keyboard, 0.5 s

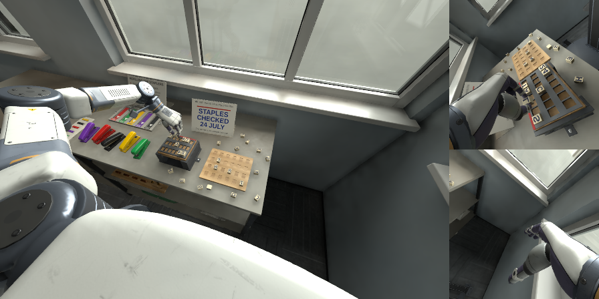R 548 371 23, 0 100 0, 38 0 93, 96, tips 15 -12 123, 21 106 124, 4 106 125, -13 107 122, -28 104 102. L -243 548 511, 0 100 0, -95 0 31, 4, tips 15 -33 124, 16 -60 126, 7 -44 67, -10 -41 59, -22 -41 54. Base. Head 22 53. Camera 675, 0 80 60, 100 0 0

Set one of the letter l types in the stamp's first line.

L> f13 w1 q1 l1 x4
